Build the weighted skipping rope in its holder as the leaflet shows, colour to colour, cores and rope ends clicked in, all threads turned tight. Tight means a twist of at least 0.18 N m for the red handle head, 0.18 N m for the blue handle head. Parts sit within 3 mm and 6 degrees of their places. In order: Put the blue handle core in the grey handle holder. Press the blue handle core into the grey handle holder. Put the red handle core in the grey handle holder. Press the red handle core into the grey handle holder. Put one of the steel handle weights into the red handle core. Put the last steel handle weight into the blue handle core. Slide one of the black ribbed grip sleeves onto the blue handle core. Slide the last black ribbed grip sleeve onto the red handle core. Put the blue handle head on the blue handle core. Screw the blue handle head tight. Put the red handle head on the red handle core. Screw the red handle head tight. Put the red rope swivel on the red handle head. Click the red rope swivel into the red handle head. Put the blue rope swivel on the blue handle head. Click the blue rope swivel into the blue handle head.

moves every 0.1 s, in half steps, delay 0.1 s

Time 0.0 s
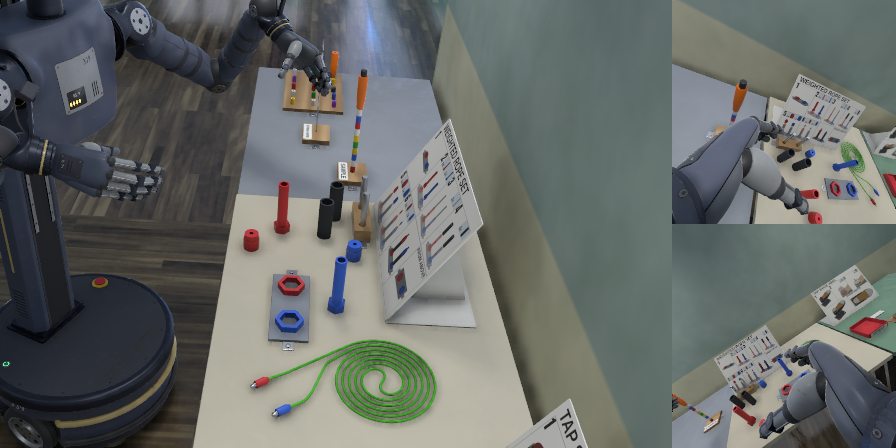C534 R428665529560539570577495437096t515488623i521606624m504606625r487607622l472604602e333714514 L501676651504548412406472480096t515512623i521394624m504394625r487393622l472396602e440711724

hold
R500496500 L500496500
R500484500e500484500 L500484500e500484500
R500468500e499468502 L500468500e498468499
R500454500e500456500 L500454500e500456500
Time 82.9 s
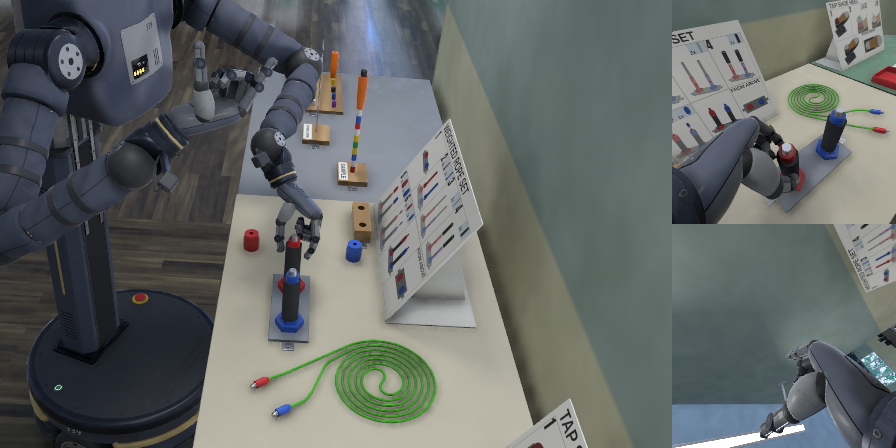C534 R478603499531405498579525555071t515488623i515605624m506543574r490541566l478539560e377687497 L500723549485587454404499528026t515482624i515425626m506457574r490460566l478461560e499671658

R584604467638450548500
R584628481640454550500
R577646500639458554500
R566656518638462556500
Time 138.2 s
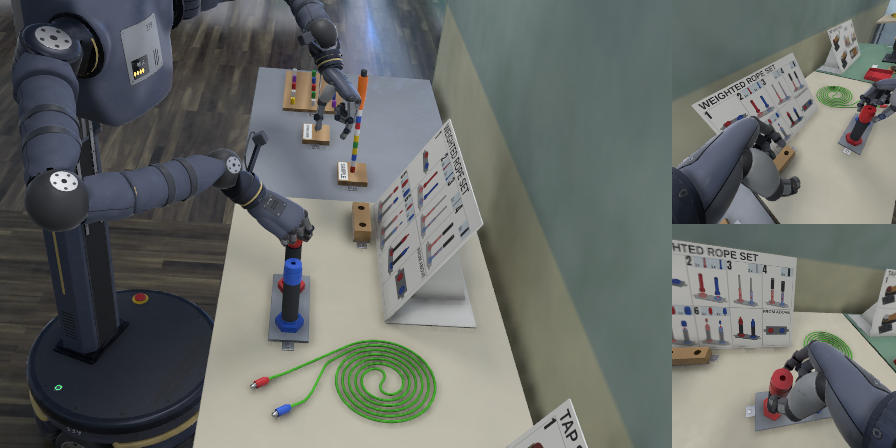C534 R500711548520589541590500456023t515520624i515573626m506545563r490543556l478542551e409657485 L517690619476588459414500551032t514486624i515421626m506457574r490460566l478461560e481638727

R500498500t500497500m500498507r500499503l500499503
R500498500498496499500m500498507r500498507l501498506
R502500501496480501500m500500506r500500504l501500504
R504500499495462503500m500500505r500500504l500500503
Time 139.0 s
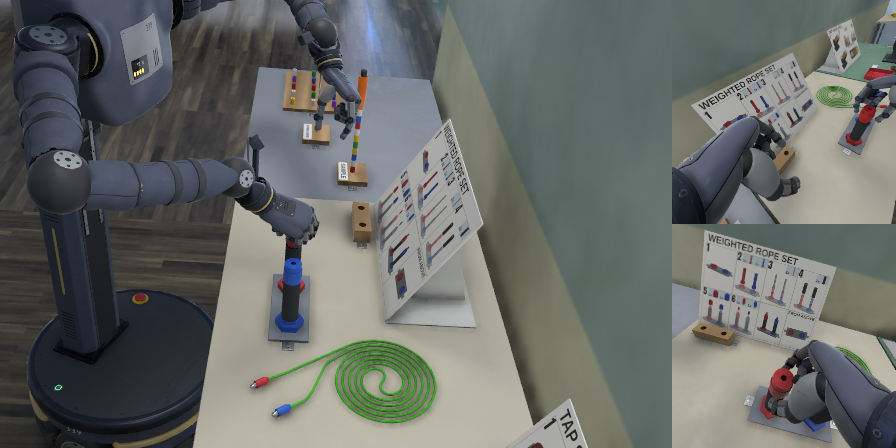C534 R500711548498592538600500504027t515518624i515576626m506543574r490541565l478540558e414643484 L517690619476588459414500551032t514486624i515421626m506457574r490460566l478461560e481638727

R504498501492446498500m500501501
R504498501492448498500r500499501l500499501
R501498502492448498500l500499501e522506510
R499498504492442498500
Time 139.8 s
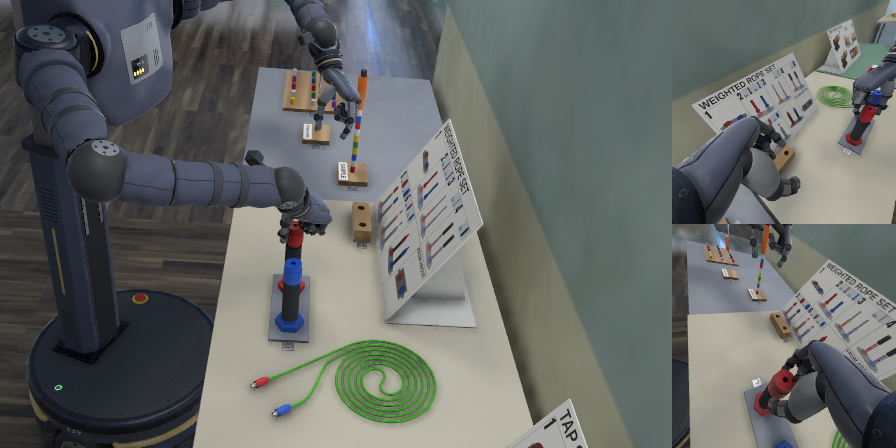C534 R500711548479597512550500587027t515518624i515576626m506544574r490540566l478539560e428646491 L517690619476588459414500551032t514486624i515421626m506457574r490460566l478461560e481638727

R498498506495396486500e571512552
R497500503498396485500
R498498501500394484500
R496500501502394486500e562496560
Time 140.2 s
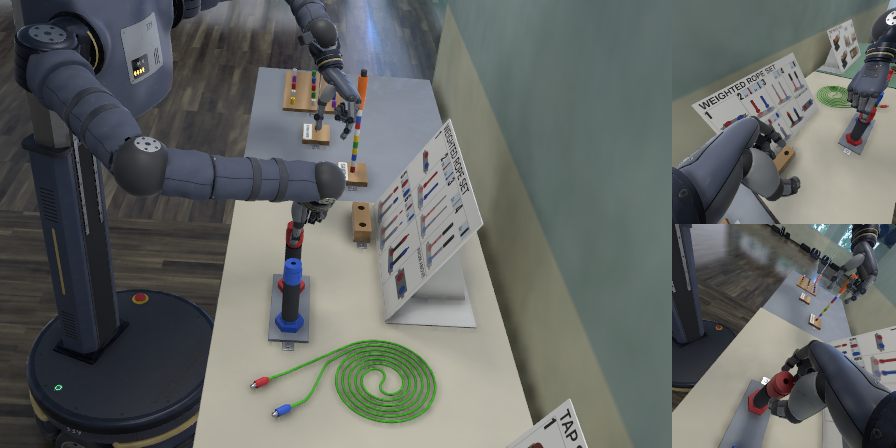C534 R500711549485599499485499599027t515518624i515576626m506544574r490540566l478539560e442649502 L517690619476588459414500551032t514486624i515421626m506457574r490460566l478461560e481638727

R496500501504396486500
R498500499506396487500
R499500498507394488500e540490550
R499498496509396490500t500504500i500496500
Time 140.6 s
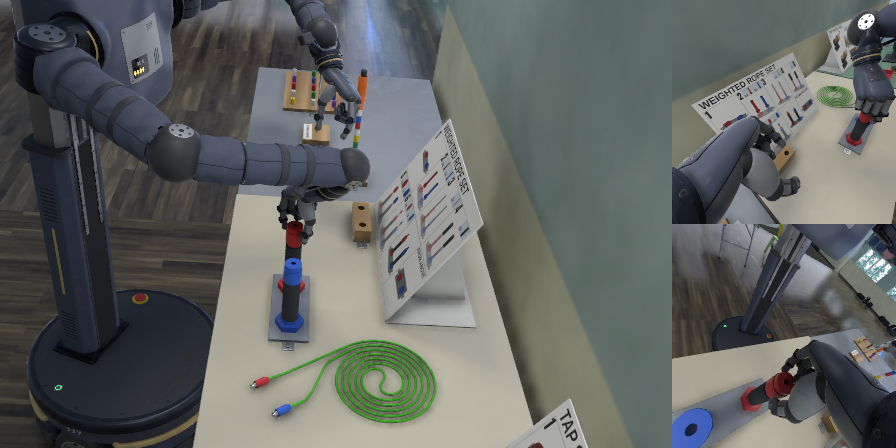C534 R500711549498600498420500560027t515518624i515576626m506544574r490540566l478539560e452648514 L517690619476588459414500551032t514486624i515421626m506457574r490460566l478461560e481638727

R499498496507404496500t500505500i500494500
R499500498502416501500t500505500e525486538
R501500498498440499500t500504500i500494500
R500500500498466499500t500499500i500494500
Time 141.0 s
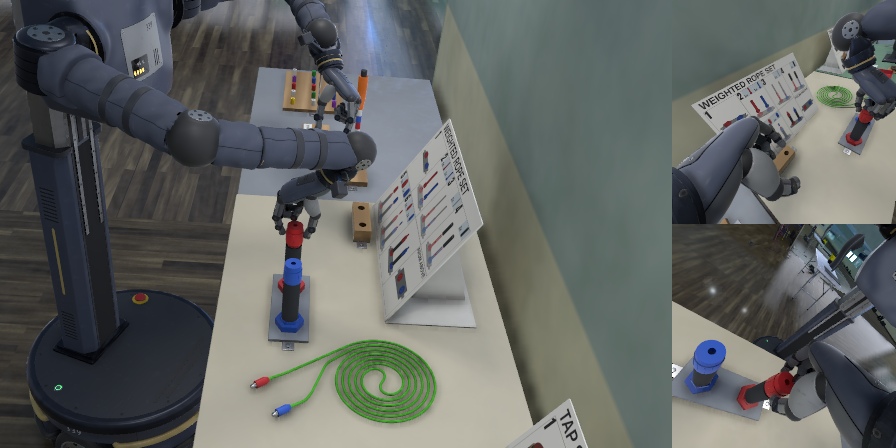C534 R500710549500600501400500505020t515522625i515570626m506544574r490540566l478539560e456645521 L517690619476588459414500551032t514486624i515421626m506457574r490460566l478461560e481638727

R500502500498490499500t500502499i500497499
R501502498500506500500t500510498i501491498m500500498r500500499l501501498
R501502498500532500500t501518496i502485496m500500497r500500497l501500497
R501500498500558500500t502519495i503482494m500500497l501500497
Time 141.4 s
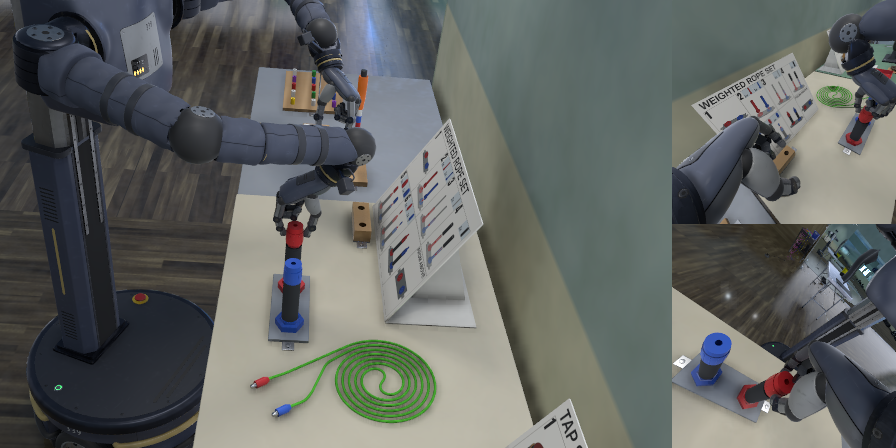C534 R500711549500600500400500509017t514524624i515569625m506544573r490540564l479539558e456646521 L517690619476588459414501551032t514486624i515421626m506457574r490460566l478461560e481638727

R501500498500582500500m500500497r500500497l501500497e472506459
R499502498500598500500t504519495i502481494m500500497r500500497
R499500498500606500500m500500497l500500498
R499500498500608500500m500500497r500500497l500500498e433510424
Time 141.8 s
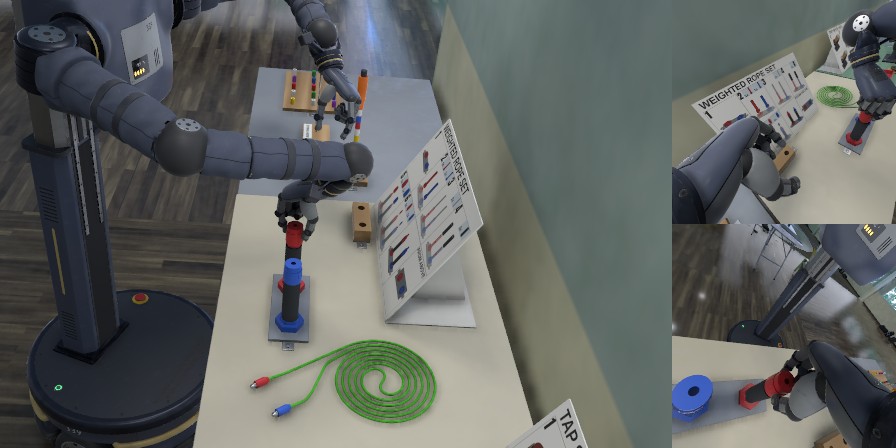C534 R500711549500600500428500569017t514524624i516568625m506544569r490540561l479539555e449648510 L517690619476588459414500551032t514486624i515421626m506457574r490460566l478461560e481638727

R498500499501608498500
R498502499501608498500i502482495m500500497r500501497l500501498e417496424
R496502499500610500500
R496500499500608500500m500500497l500501498
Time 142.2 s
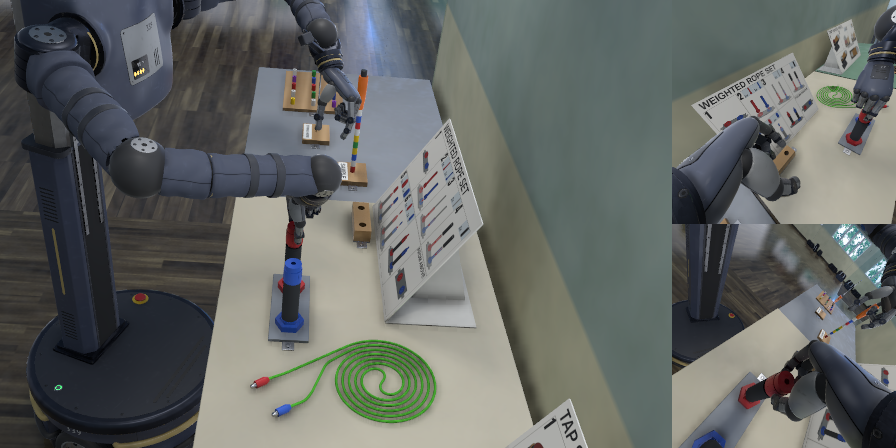C534 R500711548500600499498501600017t514524624i515568625m506544565r490541558l479540553e433648495 L517689619476588459414501551032t514486624i515421626m506457574r490460566l478461560e481638727

R498500499502598499500e432476453
R498502499501586498500m500501498r500501499l500501499
R498502499501578498500e470458480
R496502501501570498500
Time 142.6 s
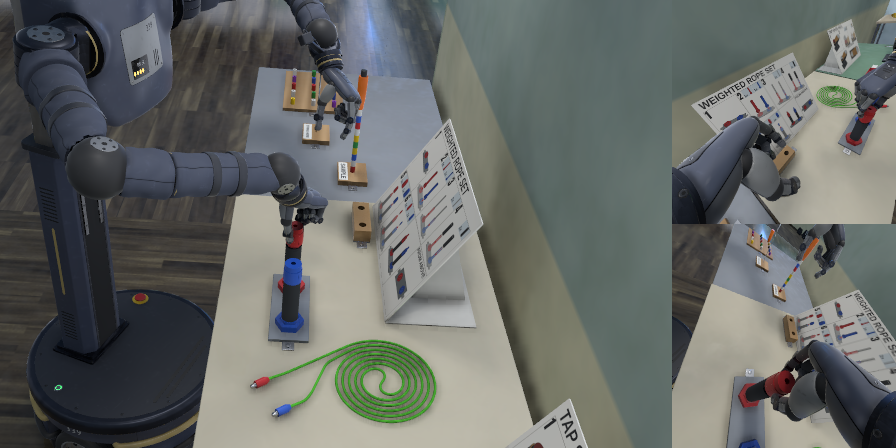C534 R500711548500600499559501580017t514525624i515568625m506545563r490541557l478541551e423641488 L517689619476588459414500551032t514486624i515421626m506457574r490460566l478461560e481638727

R496502501500566500500r499501499e484474490
R495502503500564500500e487510494
R495502503500568500500e482554497
R497502503500576500500e486580505
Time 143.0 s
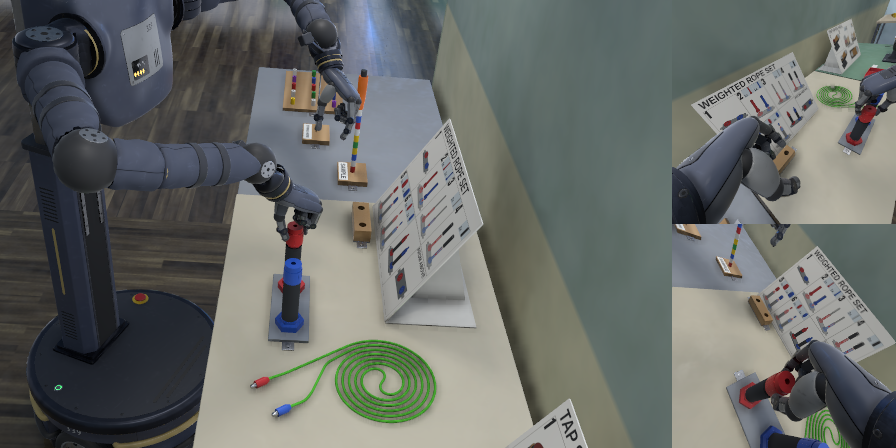C534 R500711548499600500590501544017t514525624i515569625m506545563r490542556l478541551e420643486 L517689619476588459414501551032t514486624i515421626m506457574r490460566l478461560e481638727

R498502501498580499500e496586514
R498500501499570498500
R499500502499556498500t503513497i502486497r500501500
R499500502498532499500t501504499i501496499r500501500
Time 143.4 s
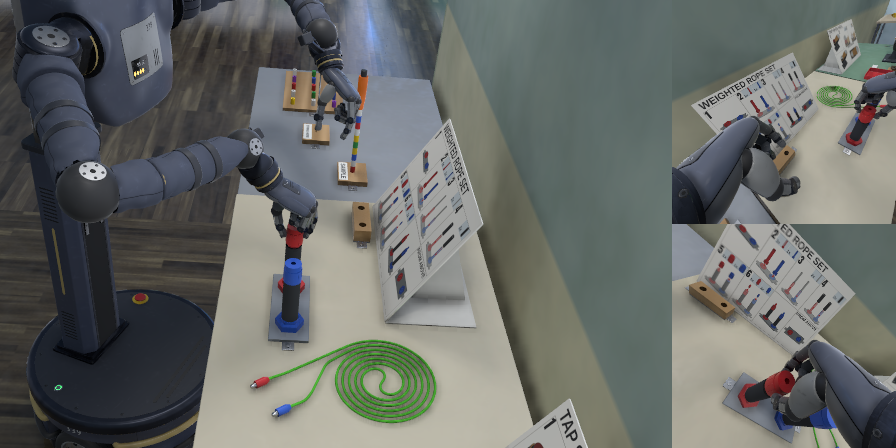C534 R500711548500600500600500495017t514525624i515569625m506545563r490542556l478541551e421655489 L517690619476588459414500551032t514486624i515421626m506457574r490460566l478461560e481638727

R499500504500512500500t499499500i500501500r500499500
Rt500498500i500502500r500499500
Rt500497500i500503500
Rt500496500i500504500m500500501
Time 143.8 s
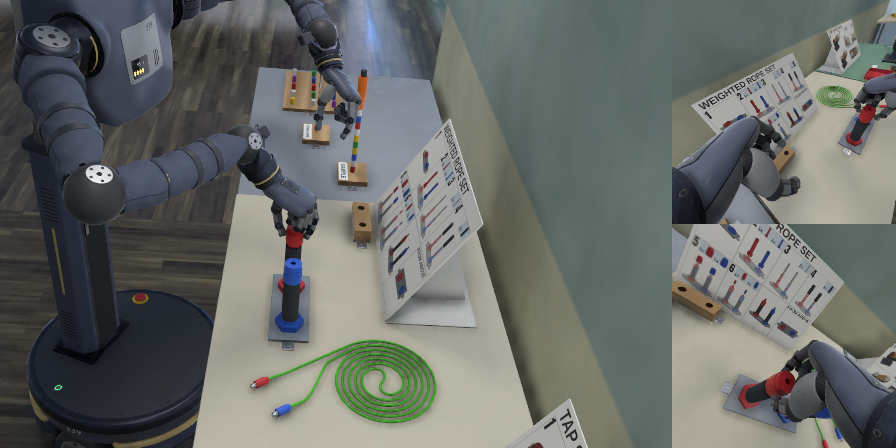C534 R500711548500600501599500489021t514522624i514572625m506545563r490542556l478541551e422656490 L517690619476588459414500551032t514486624i515421626m506457574r490460566l478461560e481638727

Rt501496500i500504500m500499505r500498503l501498503
Rm500498507r500499506l501498505
R499500498500496500500m500498508r500499505
R501500498500478500500m500500506
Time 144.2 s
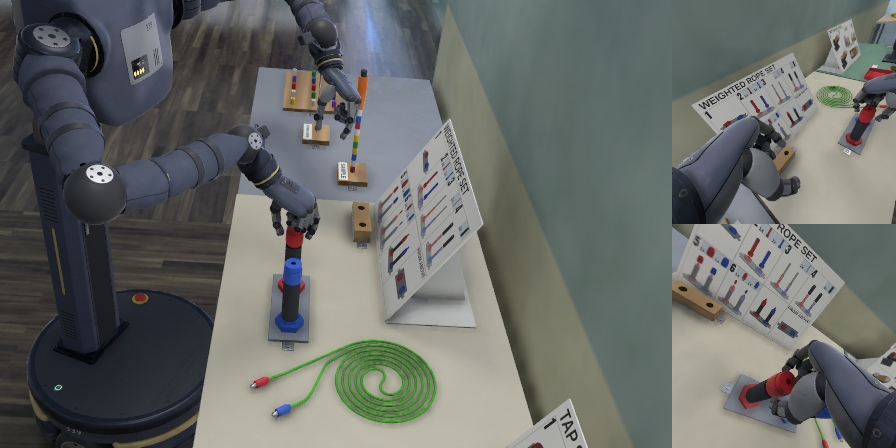C534 R500711549500600500600500491026t514518624i514576625m506543570r490540561l479539555e421656490 L517690619476588459414500551032t514486624i515421626m506457574r490460566l478461560e481638727

R500500500500458500500r500500502l500500502
R498500499499434502500m500501502r500500502e484462483
R498500499499416502500r500500502l500500502e496426482
R501498498502418501500r500500502e509418490
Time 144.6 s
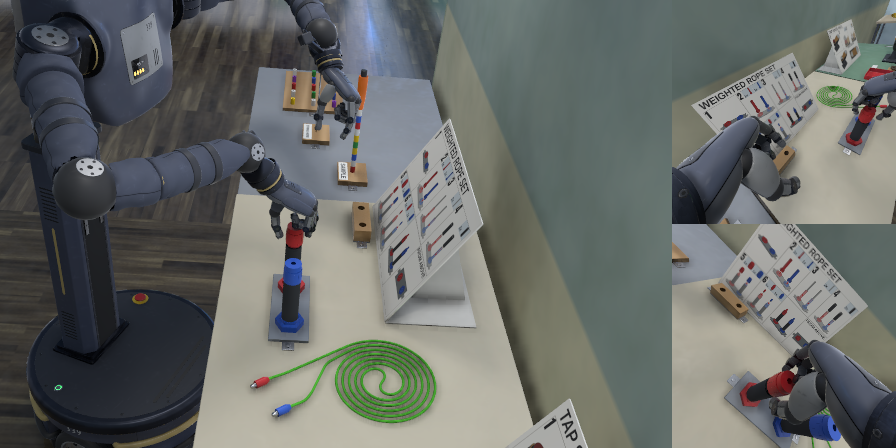C534 R499711549499600499594501535026t515518624i515576625m506544574r490540564l478539558e419648487 L517690619476588459414501551032t514486624i515421626m506457574r490460566l478461560e481638727

R502498499502430499500r500500502l500500502e515444500
R502498499502436499500
R501500498500434500500l501500501
R500500500500428500500
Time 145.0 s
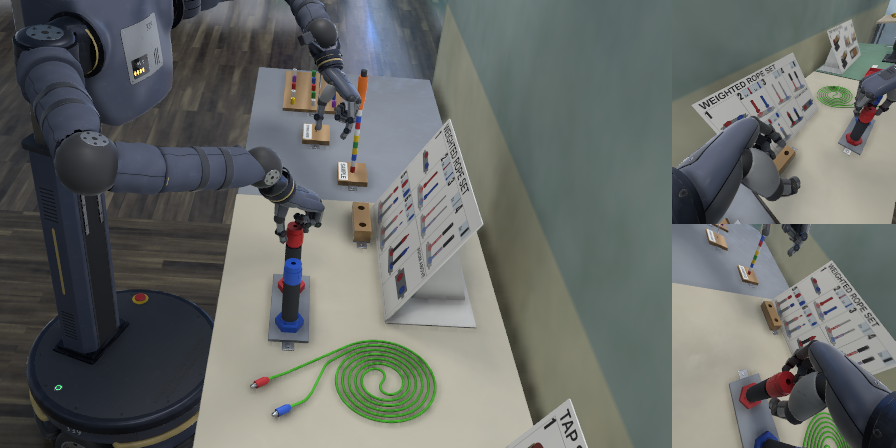C534 R500711548500600499566501576027t515518624i515576625m506544574r490540566l478539559e422642487 L517690619476588459414501551032t514486624i515421626m506457574r490460566l478461560e481638727

R498500501502424501500
R499498502502414501500
R500498500500404500500e563520542
R500500500500396500500
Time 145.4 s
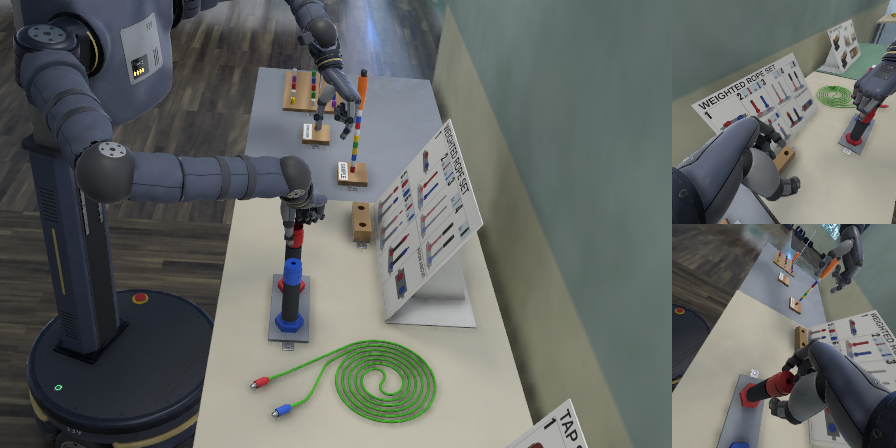C534 R500711548500600500509500600027t515518624i515576625m506544574r490540566l479539560e431647493 L517690619476588459414500551032t514486624i515421626m506457574r490460566l478461560e481638727

R502500501500394500500e578504563
R499500502500392500500
R500498500500392500500
R500500500498394501500e565490575
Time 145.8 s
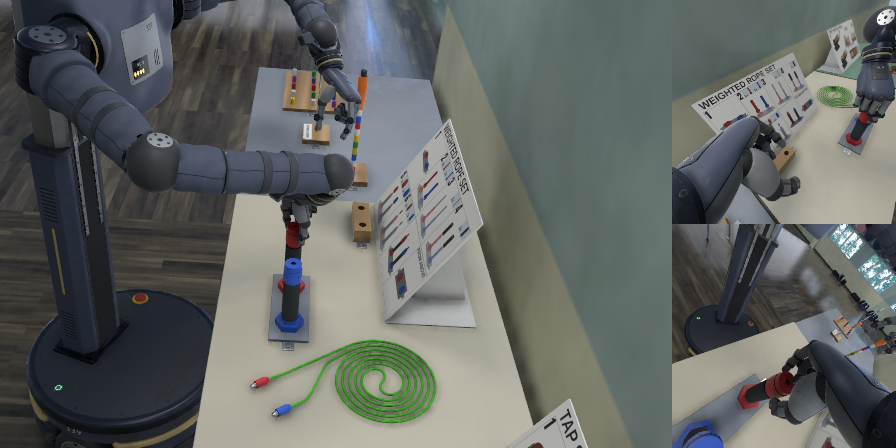C534 R500711549501600501437499577027t515518624i515576625m506544574r490540566l479539560e446649507 L517690619476588459414500551032t514486624i515421626m506457574r490460566l478461560e481638727

R500500500496394501500t500501500i500498500
R501498498496400499500t500504500i500495500
R501500498498412499500e533484546
R501500496498436501500t500504500i500495500
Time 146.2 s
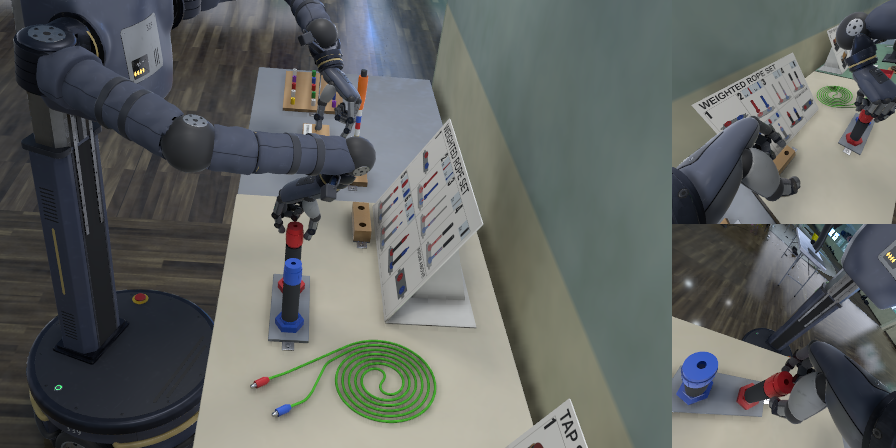C534 R500711549500600501401500517022t515521624i515572625m506544574r490540566l479539560e455646519 L517690619476588459414500551032t514486624i515421626m506457574r490460566l478461560e481638727

R501500498498462501500t500503500i500495500
Rt500503500i500495500
R500500500498500499500t501500500i500498500
R501500498499526498500t501507499i502492498m500500499r500500499l500500499
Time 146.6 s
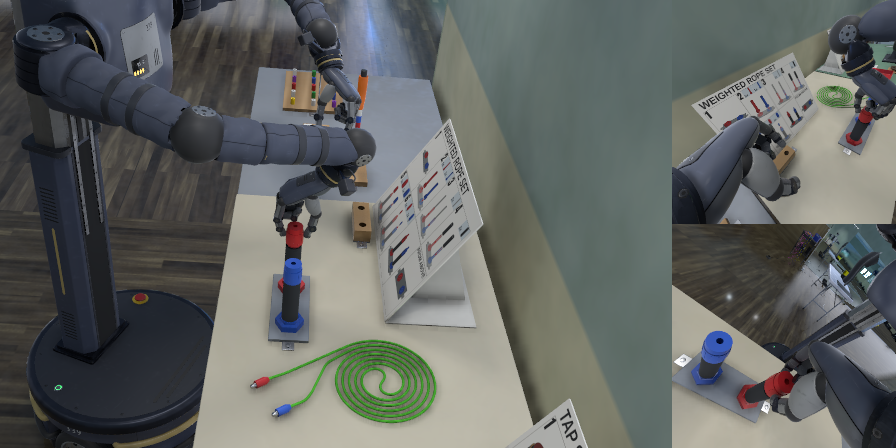C534 R500711549499600500400499501019t515522624i515570626m506544574r490540566l479539560e457645522 L517690619476588459414500551032t514486624i515421626m506457574r490460566l478461560e481638727

R501500498501552498500t501514497i502485496m500500497r500500497l500500497
R499500498500578500500t501518496i502482495e475510462
R501500498500596500500t503517496i502483495m500500497r500500497l501500497
R501500498500606500500t504519496i503482495m500500497r500500497e451510435
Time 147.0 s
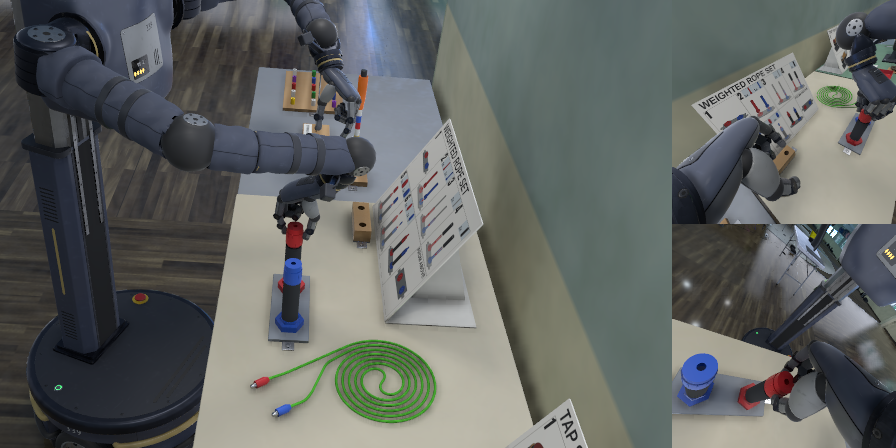C534 R500711549500600500413500550017t514524624i515568625m506544571r490540563l479539556e452647514 L517690619476588459414500551032t514486624i515421626m506457574r490460566l478461560e481638727

R499500498500608500500m500500497l501501498
R499502498500610500500m500500497r500500497l500500498e426502422
R497502497501610498500
R496502499501608498500m500500497r500501497l500500498
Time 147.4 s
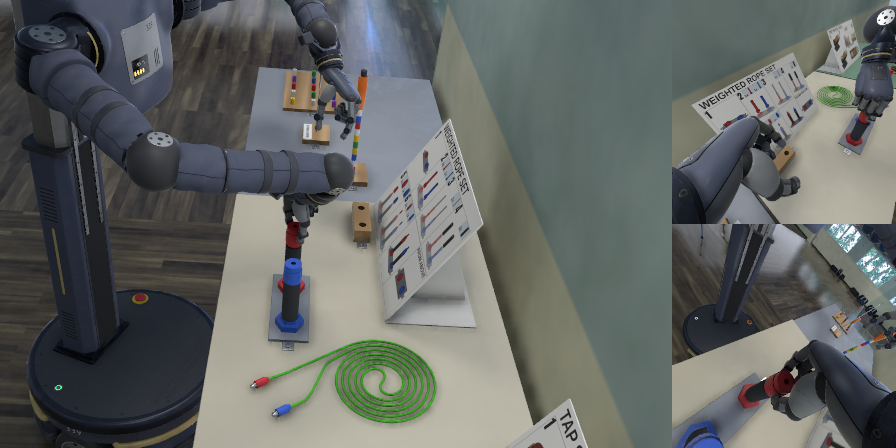C534 R500711549500600499475501597017t514524624i516568625m507544567r490540559l479539554e438648499 L517690619476588459414500551032t514486624i515421626m506457574r490460566l478461560e481638727

R496502499502608501500e421488439
R496502499502600501500t504518495m500500497r500501498l500501498
R496502499501588498500e451466466
R496502499501580498500
